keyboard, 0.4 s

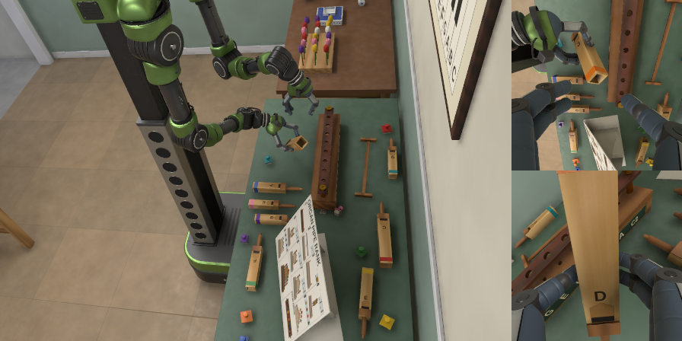R -29 1334 1265, 64 62 -46, -72 28 -63, 33, tips 0 -24 144, 12 26 146, -12 26 146. L 8 1107 1215, -4 100 4, 97 5 -25, 57, tips 0 38 145, 12 -37 146, -12 -37 146. Base. Camera 1481, -11 76 64, 99 14 0

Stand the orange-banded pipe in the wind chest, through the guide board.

R> d15 r35 s21 k16 q13 l12 x15
